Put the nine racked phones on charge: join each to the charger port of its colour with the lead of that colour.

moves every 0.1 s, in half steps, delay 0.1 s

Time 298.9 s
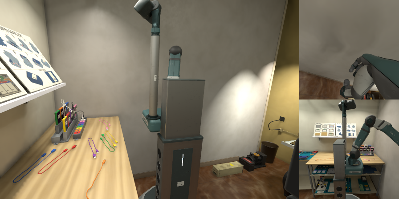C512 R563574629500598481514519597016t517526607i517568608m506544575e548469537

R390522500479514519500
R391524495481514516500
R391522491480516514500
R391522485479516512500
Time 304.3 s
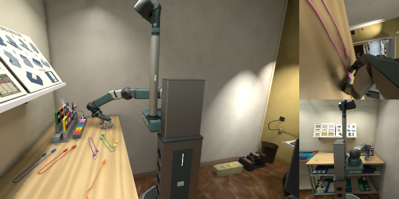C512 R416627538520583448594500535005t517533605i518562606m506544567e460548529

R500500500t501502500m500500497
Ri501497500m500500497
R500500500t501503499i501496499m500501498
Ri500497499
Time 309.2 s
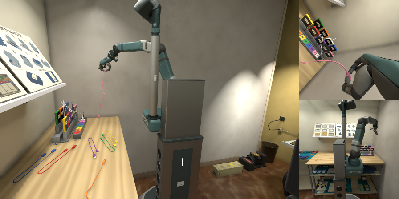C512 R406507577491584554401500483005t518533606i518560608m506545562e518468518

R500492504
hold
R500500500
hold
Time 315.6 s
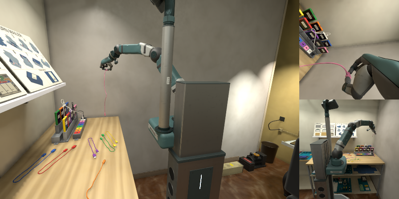C512 R410506574493579561401490501004t517533606i518560608m506545562e513479490

R510500603505514507500
R512500591505512507500
R512502579505510507500
R511500560504508505500
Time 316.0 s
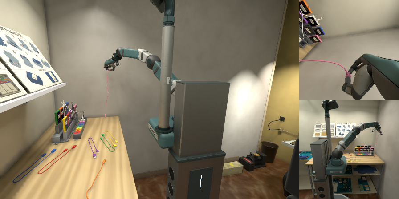C512 R412507597495576564402484512004t517533606i518560608m506545562e506492504

R510500543503506503500
R505500524t501511495i502489493
R503498509t501507497i502492496
Rt500505498i501494497
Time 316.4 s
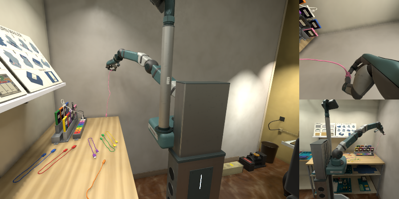C512 R414507603496576565402483514004t517533606i518560608m506545562e505497508

hold
R500500500i501494496
hold
hold
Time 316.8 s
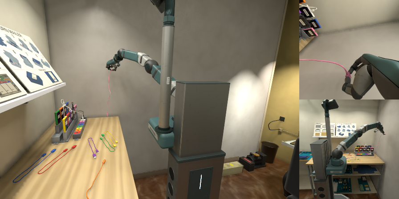C512 R414507603496575566402483514005t517533607i518560608m506545562e505497508

hold
hold
hold
hold
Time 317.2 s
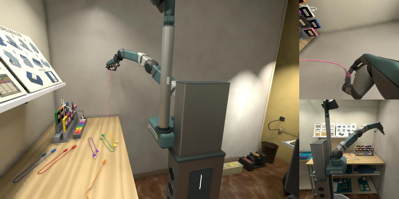C512 R414507603496575566402483514005t517533606i518560607m506545562e505497508

hold
hold
R496520495497498497500
R491540486493498494500t501506497i501493496
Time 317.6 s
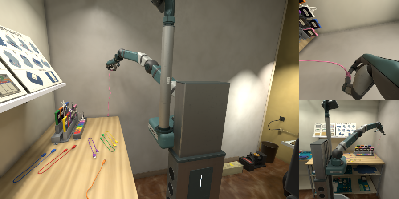C512 R414507603496576565402483514005t517533606i518560607m506545562e505497508

R482554475493496492500
R473556461490494491500
R462558444489490487500
R455562431487490488500
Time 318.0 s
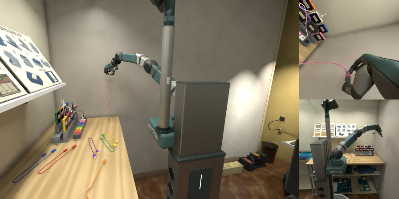C512 R409519596499580560401490511005t517533606i518560607m506545562e503497507

R455566429486492492500
R457570431487496499500
R459576436484504508500
R463582439481510513500t501507497
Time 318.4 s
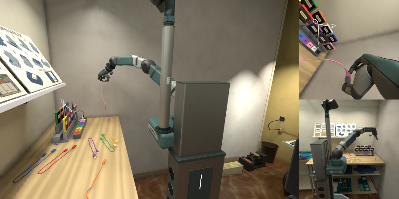C512 R399536579499586551401494508005t517533606i518560607m506545562e499497501

R465584445481512518500t501509496i502491495
R468588448480516522500t501510496i502490495
R470590454476522528500t501511495i502489494
R473592457472526529500t501513494i502488493
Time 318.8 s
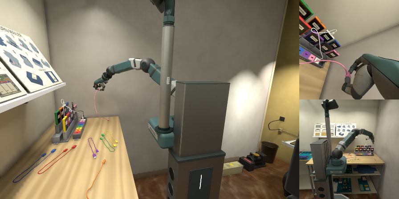C512 R391555568490592537405480523005t518533606i518560607m506545562e498495497

R477590466469528533500t501514493i503486492
R480586475468530533500
R482580481468530533500
R482574485466530534500
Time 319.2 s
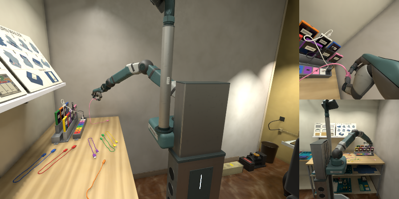C512 R387572562475595521417468545004t517533607i518560608m506545562e495498497

R477566489466528534500
R471558491466528534500
R466552494464526537500
R463548497464526537500
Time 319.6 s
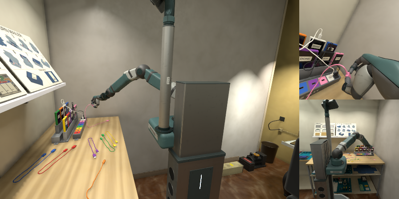C512 R379587559451587502441465572004t517533607i518560608m506545562e489508500

R457544499462524535500
R452540498462522535500
R450536497462522535500
R450534497462520535500
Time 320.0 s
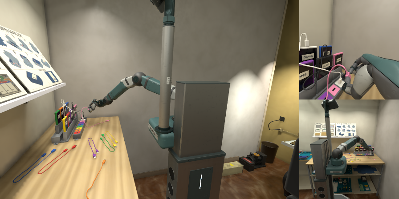C512 R368595558430571490463476590004t517533607i518560608m506545562e483522501

R452534497465516532500
R459536498470514528500
R470542498480508520500
R478548498488504513500
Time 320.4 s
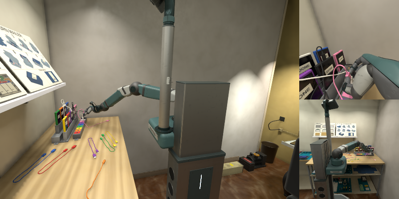C512 R359603557416552484475490596004t517533607i518560608m506545562e479539501

R484546497494502507500t501513494i502488493
R491538499t501508496i502492495
R498522501t500506497i501493496
hold
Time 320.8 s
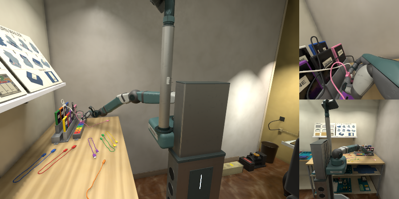C512 R356610557415549483476493597005t517533607i518560608m506545562e478549501

hold
Rt501507497
R500500500
hold
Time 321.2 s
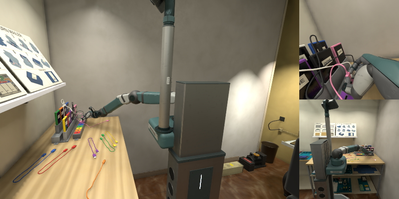C512 R356611557415549483476492597005t517533606i518560608m506545562e478550501

hold
hold
hold
hold
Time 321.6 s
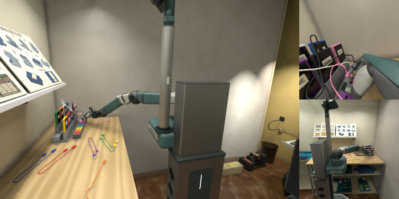C512 R356611557415549483476492597005t518533606i518560608m506545562e478550501

hold
hold
hold
hold
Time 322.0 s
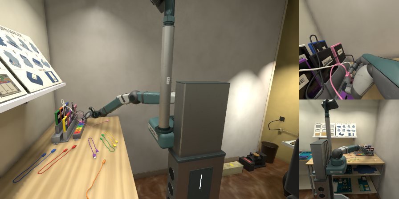C512 R356611557415549483476492597005t518533606i518560608m506545562e478550501

hold
hold
hold
hold
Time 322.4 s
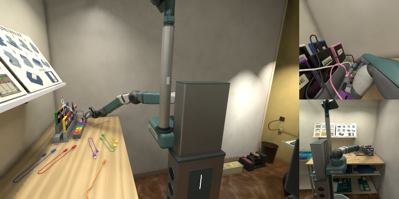C512 R356611557415549483476492597005t518533606i518560608m506545562e478550501

hold
hold
hold
hold
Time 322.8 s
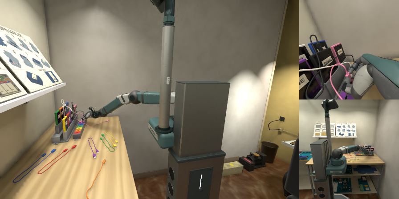C512 R356611557415549483476492597005t518533606i518560608m506545562e478550501

hold
hold
hold
hold
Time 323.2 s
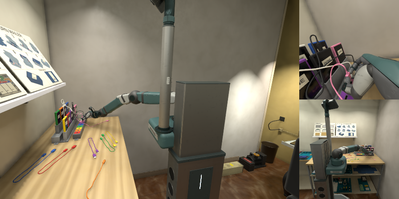C512 R356611557415549483476492597005t518533606i518560608m506545562e478550501

hold
hold
hold
hold
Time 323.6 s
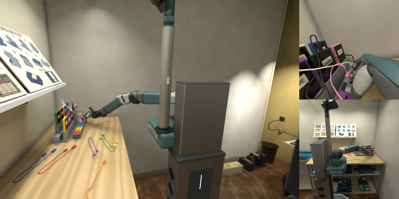C512 R356611557415549483476492597005t518533606i518560608m506545562e478550501

hold
hold
hold
hold
